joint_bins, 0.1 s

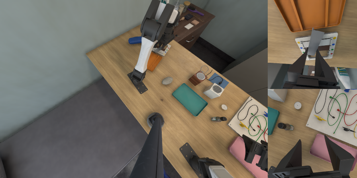R joints -26 -18 131 51 68 117, 343 -325 114, 39 23 -89, 63 -77 8, 75. L joints -23 17 100 48 87 -20, 396 448 50, 26 5 -97, -4 100 4, 27. Camera -129 48 620, 20 32 -92, 85 -53 0

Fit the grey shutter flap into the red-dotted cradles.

128 128 128 128 128 128 255 128 135 118 133 121 87 81
